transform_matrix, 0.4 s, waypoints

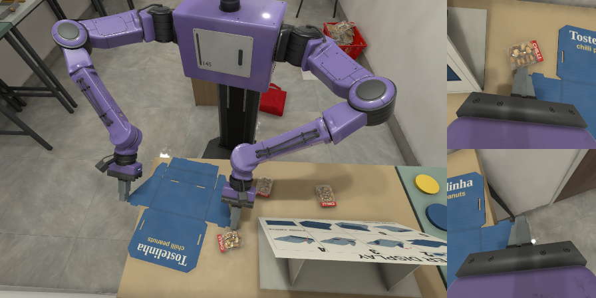R 607 -194 15, 67 5 -74, 8 -100 1, 0. L 578 182 18, 67 7 -74, 9 -100 -1, 0. Base. Camera 766 230 715, -52 -20 -83, -32 95 -3
right matrix: 0.742 0.078 0.666 0.607 0.061 -0.997 0.048 -0.194 0.668 0.005 -0.744 0.015; gripper: 0.000
left matrix: 0.736 0.093 0.670 0.578 0.062 -0.996 0.070 0.182 0.674 -0.010 -0.739 0.018; gripper: 0.000
base: 0.000 0.000 0.000

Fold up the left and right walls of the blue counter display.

right matrix: 0.739 0.084 0.668 0.608 0.062 -0.996 0.057 -0.188 0.671 -0.001 -0.742 0.037
left matrix: 0.741 0.083 0.667 0.578 0.061 -0.997 0.056 0.178 0.669 -0.001 -0.743 0.037
base: 0.000 0.000 -0.002
